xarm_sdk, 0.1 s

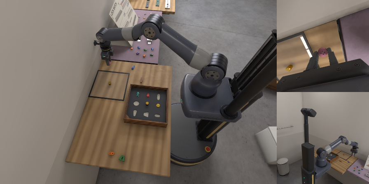R 681 -193 50, 0 0 -100, -3 -100 0, 30. Base. Camera 382 596 871, 6 -56 -83, -99 -12 1
arm.set_servo_cartesian([680.7, -192.8, 49.5, -179.9, 0.0, -1.8])
arm.set_gripper_position(235)
base.move(0.0, 0.0, 0.0)

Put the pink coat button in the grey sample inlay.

arm.set_servo_cartesian([652.8, -157.1, 80.8, -179.9, 0.0, 3.7])
arm.set_gripper_position(190)
base.move(0.1, 0.0, 0.0)
